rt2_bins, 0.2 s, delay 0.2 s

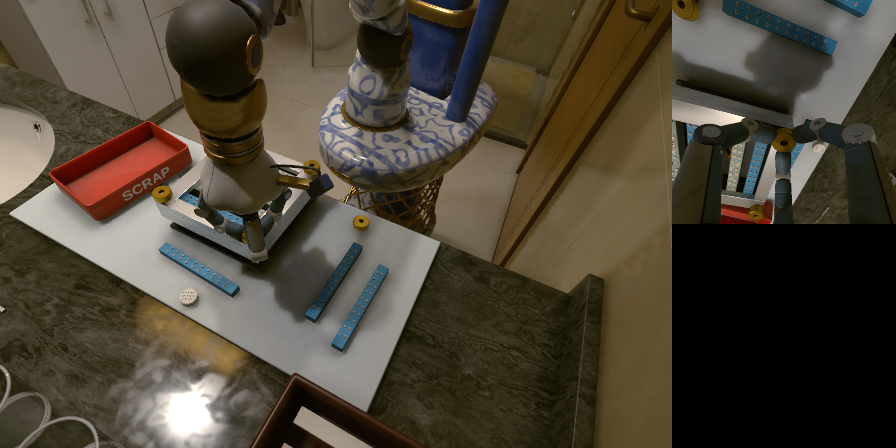R 550 146 83, 1 0 -100, 100 -1 1, 21, tips 0 -19 132, 16 9 132, -17 9 132. Camera 722 414 481, -51 -39 -77, -65 76 4

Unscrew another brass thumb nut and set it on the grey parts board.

0 128 127 128 128 128 217 243 128 128 128 128 128 128 128 128 128
